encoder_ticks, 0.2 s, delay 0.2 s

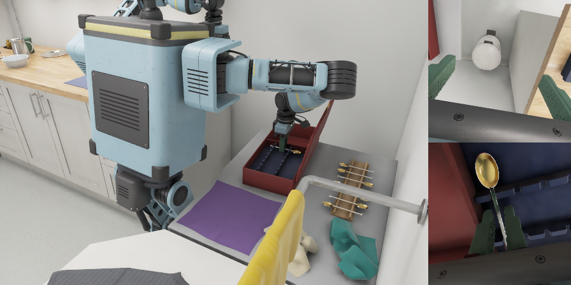R joints 98 65 -123 118 71 -60 -38, 338 -339 63, 1 0 -100, -100 -10 -1, 14. L joints 127 15 -96 101 -64 86 -96, 365 4 386, 0 0 -100, 0 100 0, 110. Torso joints 510. Base. Camera -740 -751 750, 71 49 -50, 56 -83 -2
3163,2792,644,3388,2858,1364,1617,14,3490,2214,951,3194,1323,3028,954,110,510,0,0,2048

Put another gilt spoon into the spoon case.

3195,2816,662,3417,2885,1324,1604,14,3490,2214,951,3194,1323,3028,954,110,510,0,0,2048
